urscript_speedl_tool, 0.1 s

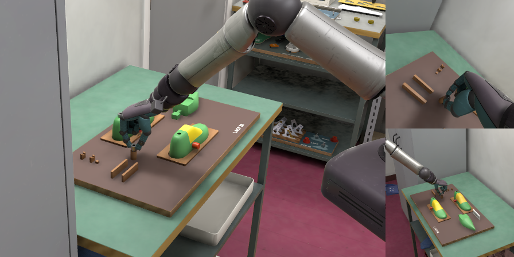R -111 721 1253, -5 100 2, -95 -5 32, 2, tips 15 34 123, 16 58 125, 7 43 70, -10 40 62, -21 40 56. Camera 784, 3 47 88, 100 -6 0

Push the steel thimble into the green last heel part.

speedl(in_tool([-0.052, -0.073, -0.145, 0.00, 0.00, 0.00]), a=5)
rq_move(255)
set_thumb([0.000, 0.000, 0.000])
set_index([0.000, 0.000, 0.000])
set_middle([0.000, 0.001, -0.017])
set_ring([0.001, 0.000, -0.017])
set_little([0.000, 0.000, 0.000])
